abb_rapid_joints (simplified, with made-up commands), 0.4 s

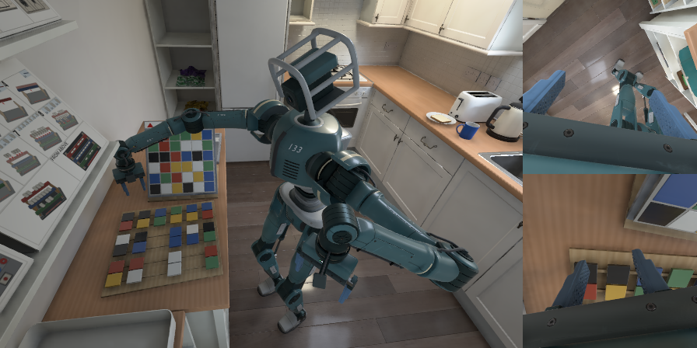R joints 89 32 -109 37 -75 78 92, 614 -377 106, -2 0 -100, -100 -2 2, 57. L joints 124 97 -96 128 -75 114 -125, 272 401 295, 0 0 -100, 34 -94 0, 110. Torso joints 472. Base. Camera 575 602 876, -41 -67 -62, -87 49 4
T_ROB_R: MoveAbsJ [88.6,32.0,-108.6,37.3,-75.0,78.5,92.5], v10, fine, tool0;
T_ROB_R: g_MoveTo 57.1;
T_ROB_L: MoveAbsJ [124.2,96.7,-96.1,128.0,-75.1,114.4,-125.3], v10, fine, tool0;
T_ROB_L: g_MoveTo 110.0;
Set_torso [471.8];
Set_base [0.0,0.0,0.0];

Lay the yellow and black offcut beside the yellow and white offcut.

T_ROB_R: MoveAbsJ [85.1,26.7,-109.6,42.5,-76.3,72.5,116.4], v300, fine, tool0;
